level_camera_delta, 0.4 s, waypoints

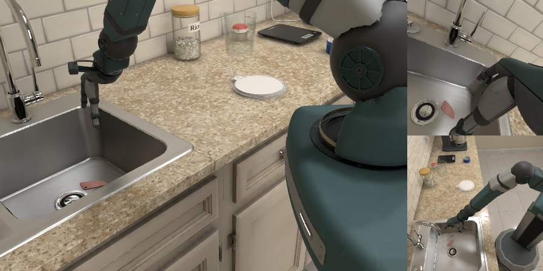R -287 453 892, -21 97 -11, -45 0 89, 72, tips 15 -12 123, 15 105 124, 6 44 74. Camera 1442, -1 51 86, 100 3 0

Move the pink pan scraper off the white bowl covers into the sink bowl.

done
